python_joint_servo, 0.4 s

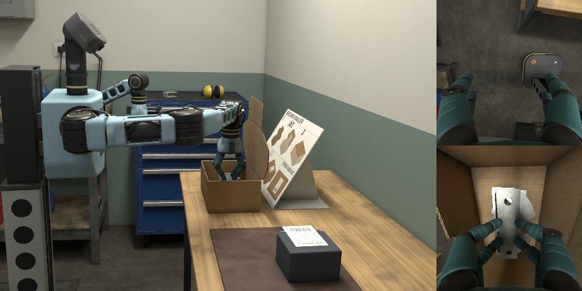R joints 94 12 -91 70 94 -91 64, 531 -24 85, 0 0 -100, 99 -11 0, 18, tips 19 -18 130, 19 16 130, -19 16 130, -19 -18 130. L joints -52 66 77 139 97 -115 118, 262 396 137, 0 0 -100, 0 -100 0, 112, tips 19 66 131, 19 -66 131, -19 -66 131, -19 66 131. Torso joints 596. Base. Camera 145 -1464 538, 23 95 -23, 97 -23 3
right.servo_j([1.636, 0.217, -1.594, 1.222, 1.637, -1.582, 1.119])
right.gripper.move(0.018)
right.move_thumb(0.019, -0.018, 0.130)
right.move_index(0.019, 0.016, 0.130)
right.move_middle(-0.019, 0.016, 0.130)
right.move_ring(-0.019, -0.018, 0.130)
left.servo_j([-0.911, 1.145, 1.339, 2.422, 1.689, -2.013, 2.055])
left.gripper.move(0.112)
left.move_thumb(0.019, 0.066, 0.131)
left.move_index(0.019, -0.066, 0.131)
left.move_middle(-0.019, -0.066, 0.131)
left.move_ring(-0.019, 0.066, 0.131)
torso.move(0.596)
base.move(0.000, 0.000, 0.000)

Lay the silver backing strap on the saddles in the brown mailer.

right.servo_j([1.637, 0.216, -1.594, 1.221, 1.638, -1.583, 1.119])
right.gripper.move(0.047)
right.move_thumb(0.019, -0.032, 0.131)
right.move_index(0.019, 0.032, 0.131)
right.move_middle(-0.019, 0.033, 0.131)
right.move_ring(-0.019, -0.033, 0.131)
left.gripper.move(0.093)
left.move_thumb(0.019, 0.051, 0.132)
left.move_index(0.019, -0.050, 0.133)
left.move_middle(-0.019, -0.050, 0.133)
left.move_ring(-0.019, 0.050, 0.132)
